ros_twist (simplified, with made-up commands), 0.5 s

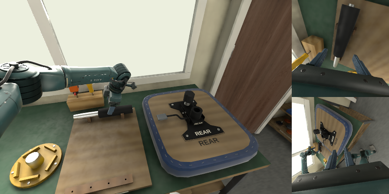R 405 -418 292, 34 54 -77, -33 -70 -63, 24. L 581 288 111, 7 41 -91, -90 -37 -24, 80. Base. Head 11 38. Camera 114 16 557, 77 15 -61, 19 -98 0

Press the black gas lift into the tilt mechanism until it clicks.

right_twist: {linear: {x: 0.000, y: 0.000, z: 0.000}, angular: {x: 0.00, y: 0.00, z: 0.00}}
right_gripper: {position: 0.024}
left_twist: {linear: {x: 0.003, y: 0.011, z: -0.027}, angular: {x: 0.00, y: 0.00, z: 0.00}}
left_gripper: {position: 0.066}
cmd_vel: {linear: {x: 0.000, y: 0.000}, angular: {z: 0.000}}
head: {pan: 0.00, tilt: 0.00}
